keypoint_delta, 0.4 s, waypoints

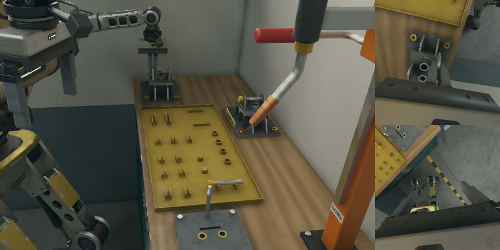R -204 257 500, 0 100 0, -27 0 -96, 110. L -115 528 1341, 0 100 -1, -99 0 -14, 6. Base. Camera 653, 2 50 87, 100 -4 0

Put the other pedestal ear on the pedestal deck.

R500500500 L491502551506499503494499502 B500500500
